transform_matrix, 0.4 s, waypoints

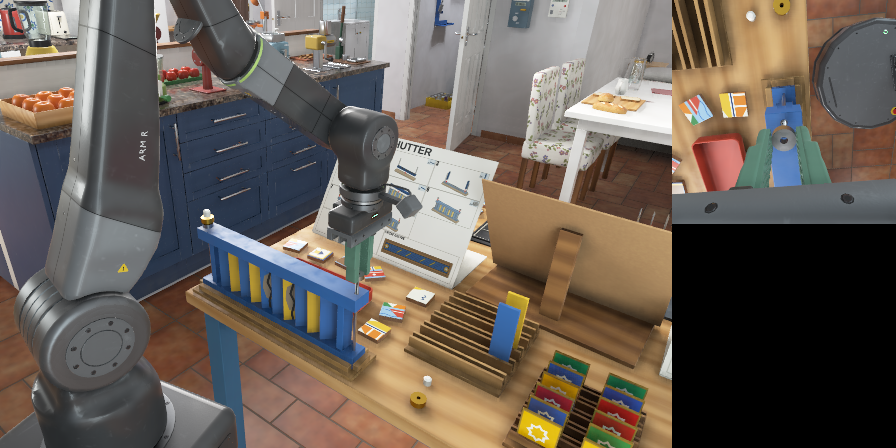R 399 -214 999, 0 0 -100, -97 23 0, 21. Base. Camera -245 -451 1429, 82 35 -45, 41 -91 3
matrix: -0.234 -0.972 -0.003 0.399 -0.972 0.234 0.001 -0.214 -0.001 0.003 -1.000 0.999; gripper: 0.021
base: 0.000 0.000 0.000

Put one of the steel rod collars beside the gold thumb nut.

matrix: -0.234 -0.972 -0.004 0.395 -0.972 0.234 0.002 -0.231 -0.001 0.005 -1.000 1.015; gripper: 0.017
